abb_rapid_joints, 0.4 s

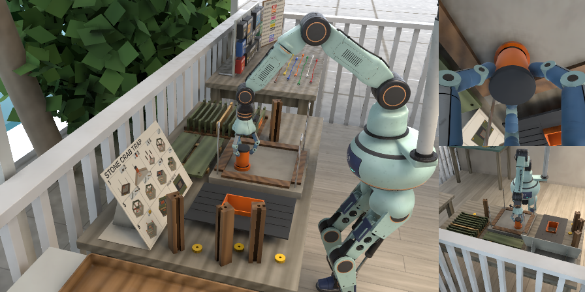R joints 7 42 95 1 36 -117, 511 -66 117, -1 0 -100, -34 94 0, 50, tips 0 -32 146, 28 17 146, -30 17 146. Torso joints 287. Base. Camera 692 1460 951, -5 -88 -47, -100 4 3
MoveAbsJ [7.0,42.4,95.2,1.1,36.0,-117.4], vmax, fine, tool0;
g_MoveTo 50.1;
Set_thumb [0.0,-32.1,145.8];
Set_index [28.1,17.3,146.0];
Set_middle [-29.7,16.6,146.3];
Set_torso [287.4];
Set_base [0.0,0.0,0.0];

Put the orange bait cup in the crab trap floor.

MoveAbsJ [6.9,43.6,95.0,1.1,35.1,-117.4], vmax, fine, tool0;
g_MoveTo 35.6;
Set_thumb [0.0,-21.1,142.8];
Set_index [14.1,8.3,141.0];
Set_middle [-14.1,6.8,141.0];
